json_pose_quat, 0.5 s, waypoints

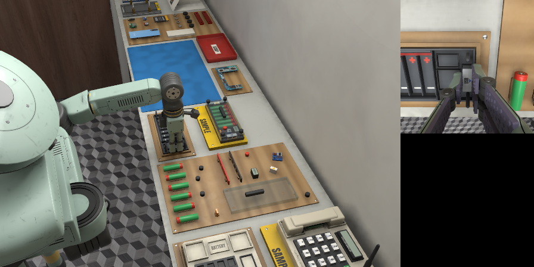R 568 324 855, 1 1 -100, -13 -99 -1, 12. Base. Camera 286 -618 1783, 28 69 -67, 93 -37 0
{"arm": {"position": [0.568, 0.324, 0.855], "rotation": [0.004, -0.998, 0.067, -0.004], "gripper": 0.012}, "base": [0.000, 0.000, 0.000]}

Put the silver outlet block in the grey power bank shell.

{"arm": {"position": [0.567, 0.324, 0.853], "rotation": [0.000, -0.998, 0.062, -0.003], "gripper": 0.000}}
